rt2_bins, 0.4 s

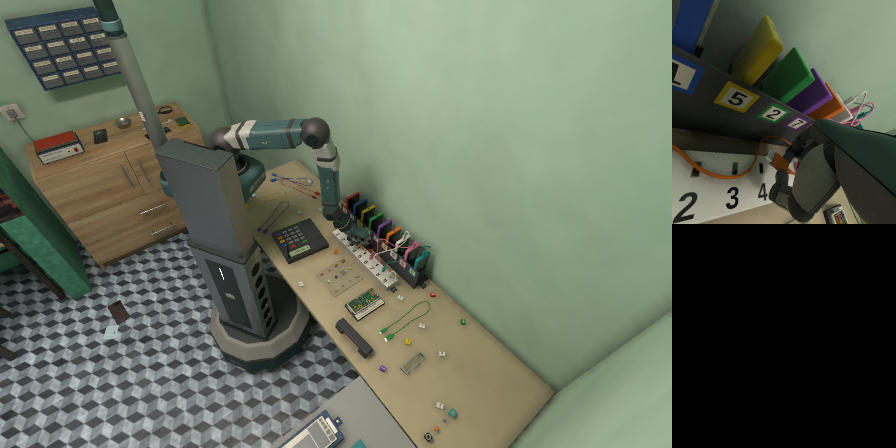R 168 -500 58, -8 -8 -99, 32 -95 5, 3, tips 17 35 105, 18 60 108, 6 45 62. Base. Camera -797 -754 1249, 64 24 -73, 37 -93 1

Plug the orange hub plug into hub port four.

0 127 118 127 83 188 186 255 128 132 126 129 125 126 128 128 129 128 128 128
